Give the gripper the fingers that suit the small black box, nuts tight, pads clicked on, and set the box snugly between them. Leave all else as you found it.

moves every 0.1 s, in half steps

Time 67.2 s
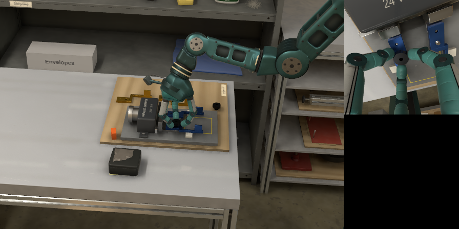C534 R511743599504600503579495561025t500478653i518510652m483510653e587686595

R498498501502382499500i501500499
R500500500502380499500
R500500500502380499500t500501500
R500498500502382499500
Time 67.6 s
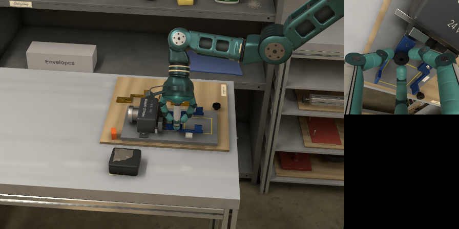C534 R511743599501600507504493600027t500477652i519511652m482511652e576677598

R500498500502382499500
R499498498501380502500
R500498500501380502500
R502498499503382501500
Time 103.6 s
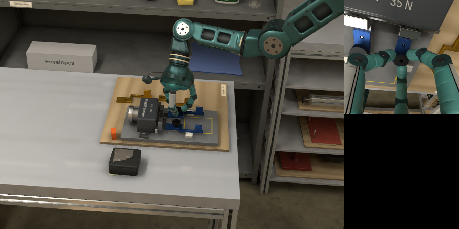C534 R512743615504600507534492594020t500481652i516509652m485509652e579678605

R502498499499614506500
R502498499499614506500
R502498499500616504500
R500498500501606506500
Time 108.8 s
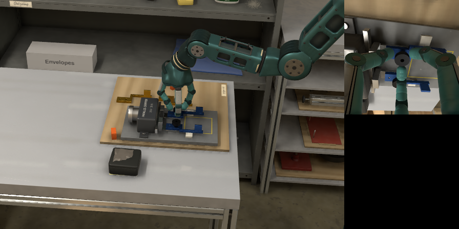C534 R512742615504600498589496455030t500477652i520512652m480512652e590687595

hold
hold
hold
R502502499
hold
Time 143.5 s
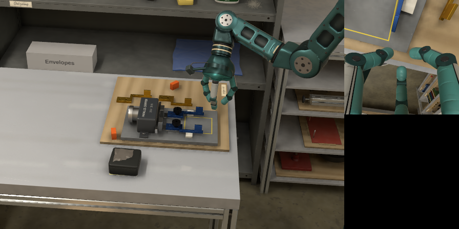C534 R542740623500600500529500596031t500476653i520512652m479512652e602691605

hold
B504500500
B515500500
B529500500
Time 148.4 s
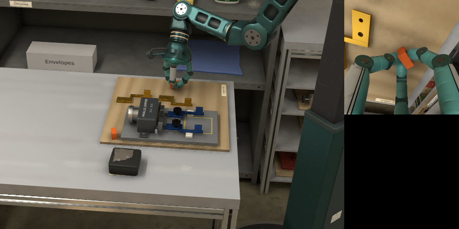C534 R511750663500600500529500596010t500490650i517510653m491505649e572691645

Rt500505498m506497497
hold
hold
R500482500
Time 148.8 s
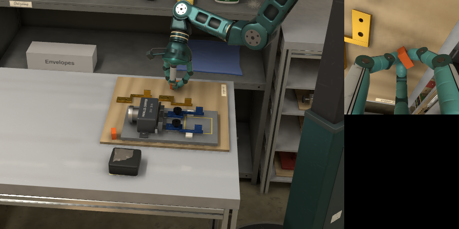C534 R511750663500600500529500596010t500490650i517510653m491505649e572691645

R500462500
R503436493504504502500
R507420481505510504500
R520426448506528501500t500506497i483490491m507496496
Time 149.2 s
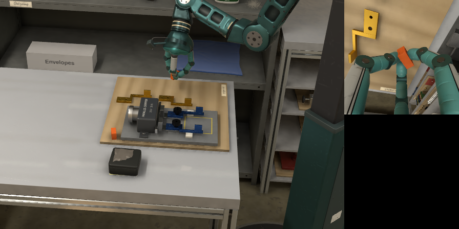C534 R512738662498600502532498595010t500490650i517510653m491505649e574692643

R530448416505548497500t500507496i482489490m509495495
R539474392505558497500t500509495i480488488m511494493
R542492385506560501500i479488488
R544500384507558503500t500509495
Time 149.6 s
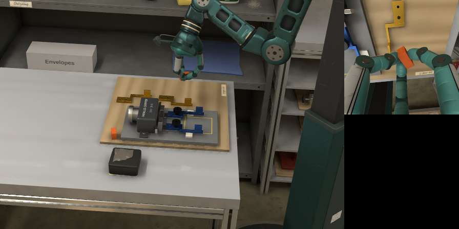C534 R519731642501600507565494576010t500491650i517510653m491505649e588697631

R541502388506554506500m511494493
R537508400503548505500
R532516415500540504500
R523524441499526503500
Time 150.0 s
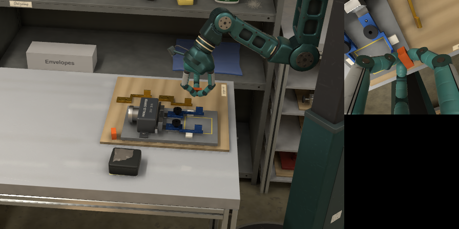C534 R527732621501599510587494549009t500491650i517510653m491505649e603698627

R511526465501514502500
R505518485500508500500t500506496i482489490m508495495
Rt500504498i484491492m505497497
hold
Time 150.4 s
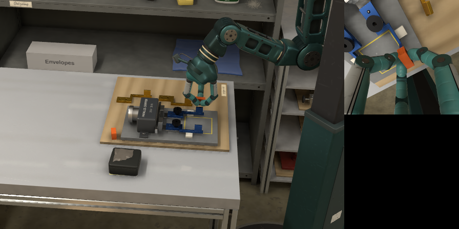C534 R529736616501599511591495542010t500491650i517510653m491505649e606698628

hold
R500502500498500501500
R500506500500502504500
R502510499500502507500
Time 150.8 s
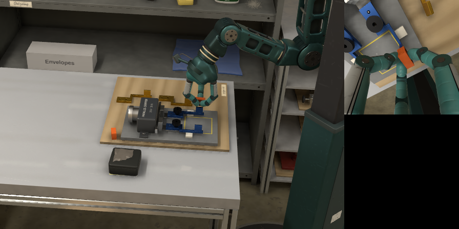C534 R529737616500599510591496541010t500490650i517510653m491505649e607698628

R502512499500502504500
R500512500
R499510498
R499510498
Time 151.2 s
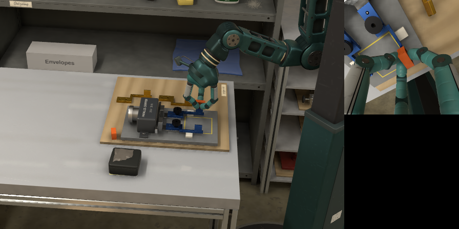C534 R529739616498599511591498541010t500490650i517510653m491505649e609698629

R500512500
R500514500
R500512500
R500510500
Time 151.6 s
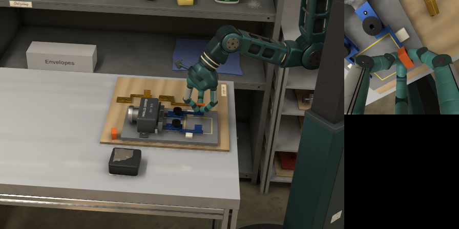C534 R529741616498599510591498541010t500490650i517510653m491505649e609697629

R500512500
R500512500
R500512500
R500512500
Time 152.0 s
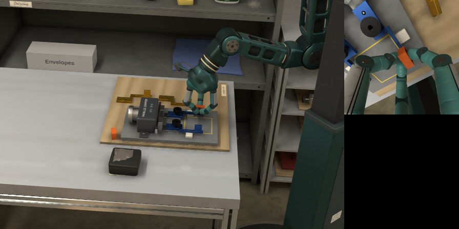C534 R529743616498599510591498541010t500490650i517510653m491505649e610697629

Rt500506496i482490490m507496495
R500510500t500508496i481489489m509495495
Rt500509495i479488488m510494494
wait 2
R500504500
R500498500
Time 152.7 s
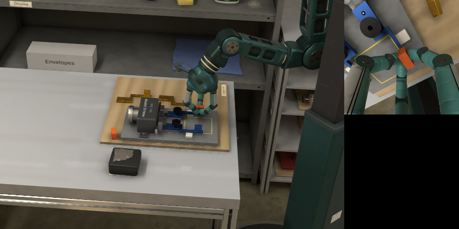C534 R529744616497599511591498541009t500491649i517510652m492505648e610697629

R500496500
Rt500506496i481489490m507496495
Rt500504498i484491492m505497497
Rt500505497i482490491m507496496
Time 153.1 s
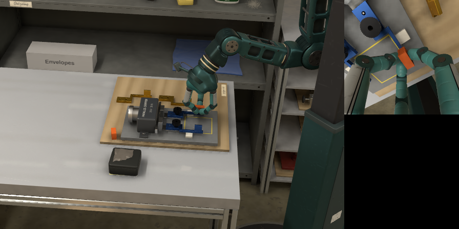C534 R528744616498599510591498541009t500491650i517510653m492505649e610698629

Rt500507496i480489489m508495494
Rt500505497i483490491m506497496
Rt500496500i492495495m498501500
Rt500488502i501501499m490506503
Rt500486503i504502500m487507504
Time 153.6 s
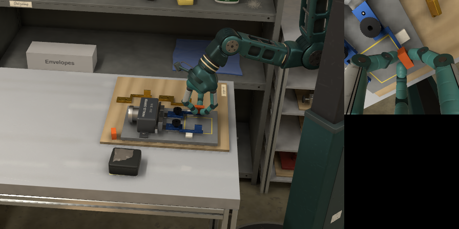C534 R529743616498599511591498541015t500486650i518510652m489506649e610697629

Rt500487503i504502500m487507504
R502500499t500494501i503502500m494504502
Rt500499500i501501500
hold
Rm501500500
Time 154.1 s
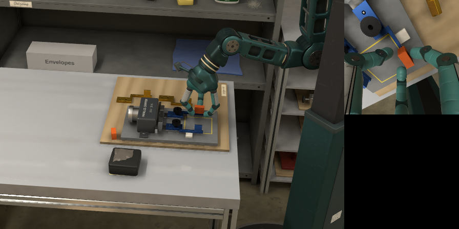C534 R529743616498599510591498541033t500475652i522512652m478513653e610697629

hold
hold
R500484500t500503500i497498500m503498500
R500466500t500502499i497498499m504498499
R498442501497500499500t500507497i491495496m510494496
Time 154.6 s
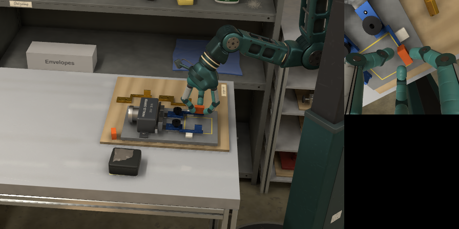C534 R529740616498599510591498541028t500478652i520511652m481511653e609697629

R498424501t500501500i499499500m502499500
R496406500497498499500t500505499i494496498m506496497
R490398495496494498500t500498502i502501502m496502502
R462410484495478496500
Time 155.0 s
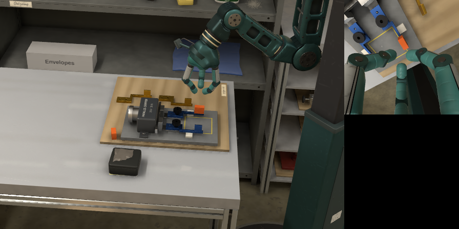C534 R528721615497600508591499542018t500482651i515508651m486508650e601698627

R430432475497458495500
R407462468499444494500i502501501
R395484463497438495500
R393496460494438494500
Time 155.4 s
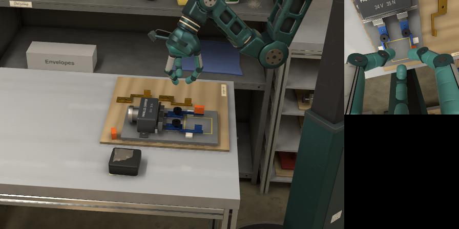C534 R510712609499600505569497572025t500479653i518510652m482510653e575694624

R394498462495438496500
R394500462494436499500
R396500461494438499500
R399502461494442499500
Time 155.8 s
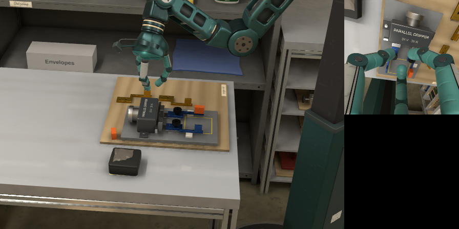C534 R491712602500600502535498594025t500479653i518510653m482510653e552683622

R401502462496444500500
R414508466496450500500
R427512472497458502500
R448518480498468501500
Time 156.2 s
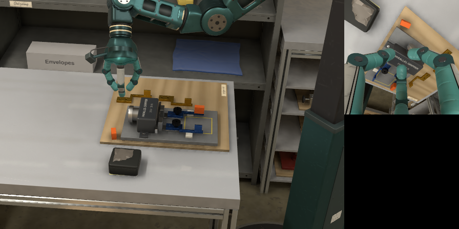C534 R470713594501600500494500600025t500479653i518510653m482510653e533665619

R467522488499480503500
R483520492499490503500
R493512497
hold
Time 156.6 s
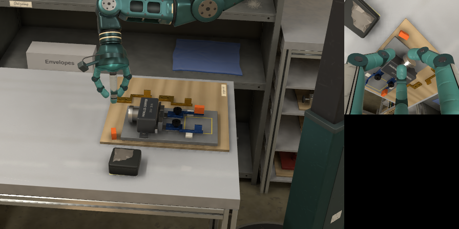C534 R465717592501600500484500599025t500479653i518510653m482510653e527657618

hold
hold
R500504500
R500514500e500514500
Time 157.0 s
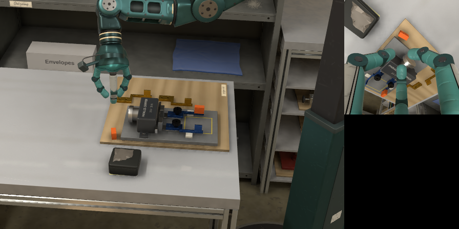C534 R465717592500600500484500599025t500479653i518510653m482510653e527657618

R500530500e500530500
R501544502e500540500
R500548500e500538500
R500544500e499538498
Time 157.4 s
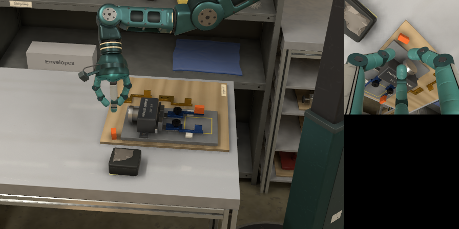C534 R465726592500600500484500599025t500479653i518510653m482510653e527664618

R500540500e499538498
R500538500e500538500
R500536500e500538500
R500536500e500538500
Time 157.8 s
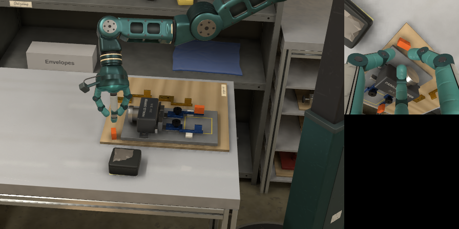C534 R465734592500600500484500599025t500479653i518510653m482510653e527672618

R500538500e500540500
R500538500e500540500
R500528500e500542500
R500514500e500528500
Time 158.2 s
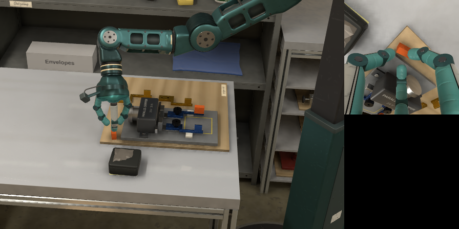C534 R465741592500600500484500599025t500479653i518510653m482510653e527680618

hold
hold
hold
R501500502
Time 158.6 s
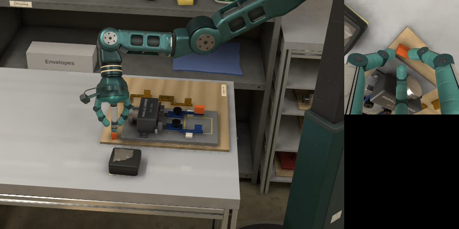C534 R465742592500600500484500599025t500479653i518510653m482510653e527682618

R501502502
R500514500
R498528501
R498536501
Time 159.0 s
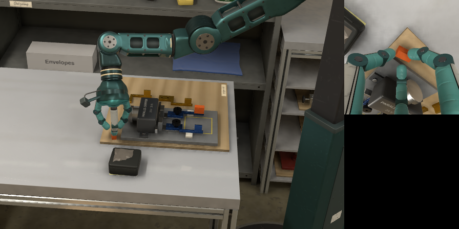C534 R465745592500600500484500599025t500479653i518510653m482510653e527681618

R500534500
R500522500
hold
hold
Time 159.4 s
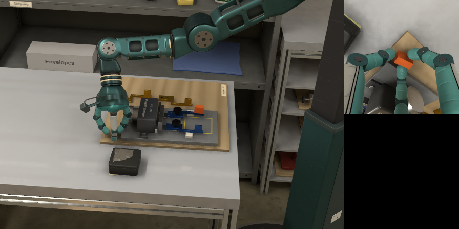C534 R465749592500600500484500599024t500479653i518510653m483510652e526679618

hold
Rt500505500i495497500m504498500
hold
Rt500505500m504498500
Rt500505500i495497500m504498500
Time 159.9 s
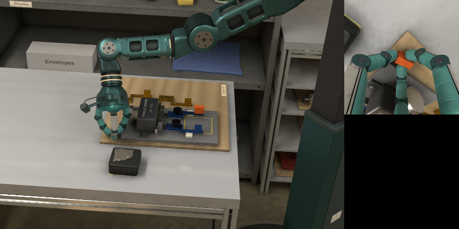C534 R465750592500600500484500599017t500483653i514508653m485508652e526680618

Rt500502499i497498499m503498499
Rt500508496i490494494m510494494
Rt500513493i483490489m517490490
Rt500515492i481489487m518489488
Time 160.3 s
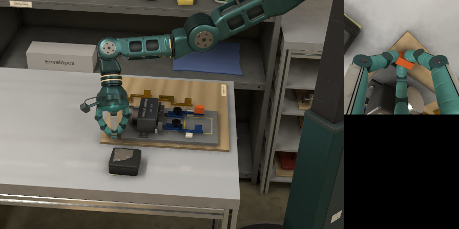C534 R465749592500600500484500599012t500486652i512507652m487507652e526680618

hold
R502492499t500513493i482490489
R502476499501500502500
R500454500500500504500
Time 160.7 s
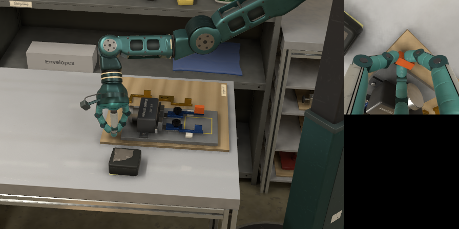C534 R465747592500600500484500599011t500486652i512507652m488507652e527681618

R503430501498496508500
R510422501496486517500
R520434502496466531500
R530450503498452543500
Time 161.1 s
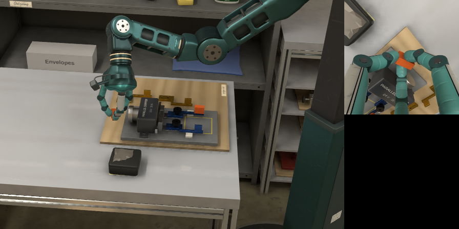C534 R467731592482598496468498595011t500486652i512507652m488507652e533690619

R533468503501446556500
R534482502505444565500
R537492503511442568500
R537496503519442568500
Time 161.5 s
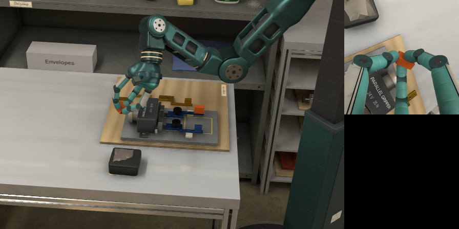C534 R473727592443581485440471574011t500486652i512507652m488507652e550706621

R539498502530442564500
R539500502539444560500
R540502501550444554500
R540504501557446547500
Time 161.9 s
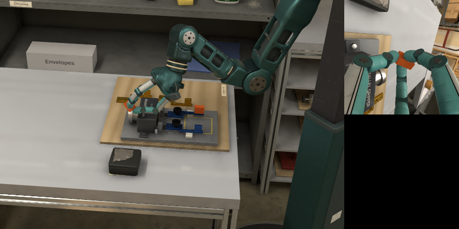C534 R481726592421557477439428532011t500486652i512507652m488507652e568716621

R542502500565448540500
R543502502569450535500
R543500502573452528500
R543500502575452522500
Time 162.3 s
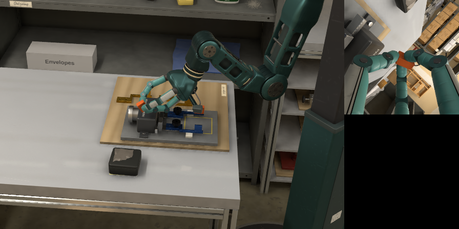C534 R489726593417550474455413478011t500486652i512507652m488507652e580720620

R543500502576452517500
R542500503577450511500
R540498501577448502500
R538498500575446496500
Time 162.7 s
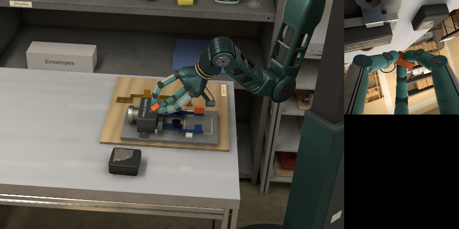C534 R499726593424560474484444418011t500486652i512507652m488507652e586721619

R535498500571444489500
R535498500569442483500t500512494i482491489m518490489
R533498501564440477500i482491489m518490489
R533498501558438472500i482491489m518490489
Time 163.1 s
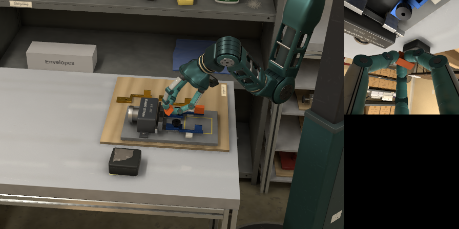C534 R507726593444580479520489403011t500486652i512507652m488507652e585721617

R531500500551438469500i482491489m518490489
R528502499547438466500i482491489m518490489
R526504500541438468500i482491489m518491489
R526504500533436470500i482491489m518491489
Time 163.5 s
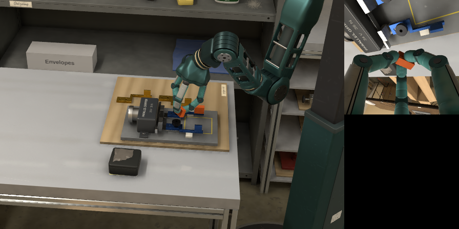C534 R514727593473596489561508421011t500486652i512507652m488507652e580719613

R526506500526438474500i482491489m518491489
R526508500521440477500i482491489m518491489
R527512502518442480500i482491489m518491489
R524516501513444483500i482491489m518491489
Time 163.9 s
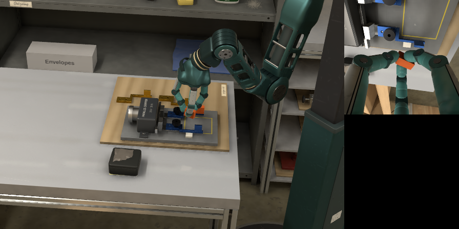C534 R520729594492600497590506456011t500486652i512507652m488507652e579719613

R522522501509448488500i482491489m518491489
R522526501505452490500i481491489m518491489
R520524502503460493500i481491489m518491489
R515520502501470497500i481491489m518491489
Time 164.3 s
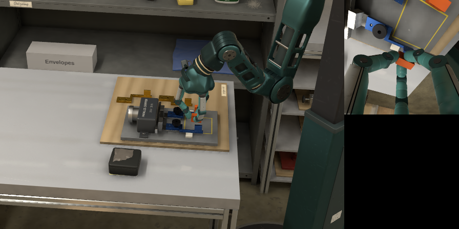C534 R524734594499600500599501488011t500486652i512507652m488507652e583721617

R509512499499484498500i481491489m518491489
R502504499499494498500i481492489m518491489
R500500500i481492489m518491489
Ri481492489m518491489
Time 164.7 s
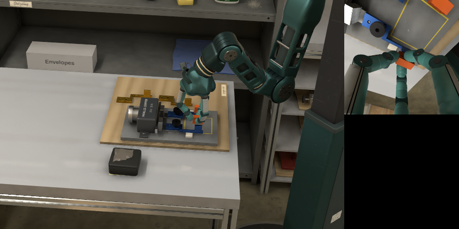C534 R525735594500600499600500493011t500486652i512507652m488507652e585721618

Ri481492489m518491489
R503502501502502499500i481492489m518491489
R503506501502502496500i481492489m518491489
R503506501i481492489m519491489
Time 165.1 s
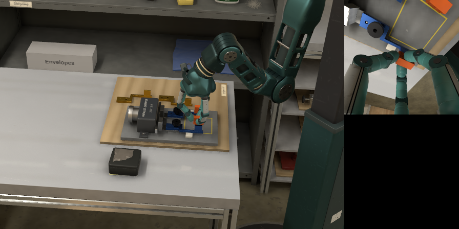C534 R525736594502600500600498492011t500486652i512507652m488507652e585721618

R500506500i481492489m519491489
R500508500i481492489m519491489
R500508500i481492489m519491489
R501508502i481492489m519491489
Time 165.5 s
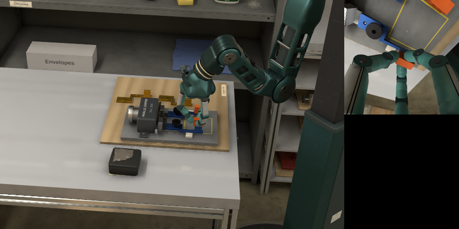C534 R525738594502600500600498492011t500486652i512507652m488507652e585721618

R500510500i481492489m519491489
R500512500i481492489m519491489
R500512500i481492489m519491489
R500512500i481492489m519491489
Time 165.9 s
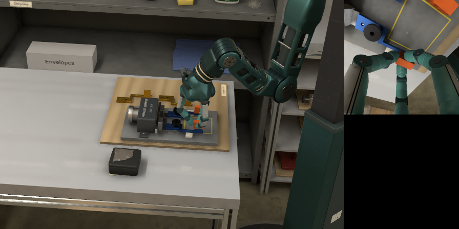C534 R525740594502600500600498492011t500486652i512507652m488507652e587722619

R500512500i481492489m519491489
R500512500i481492488m519491488
R500510500i481492488m519491488
R500510500i481492489m519491488
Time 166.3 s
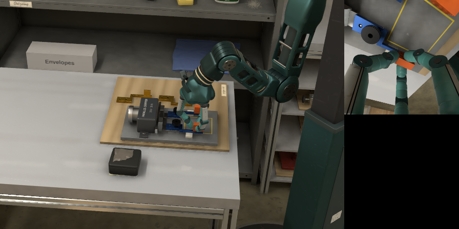C534 R525742594502600500600498492011t500486652i512507652m488507651e588722620

R500510500i481492489m519491489
Ri481492489m518491489
Ri481492489m518491489
R500508500i481492489m519491489
Ri481492489m519491489
Ri481492489m519491489
R500502500i481492489m519491489
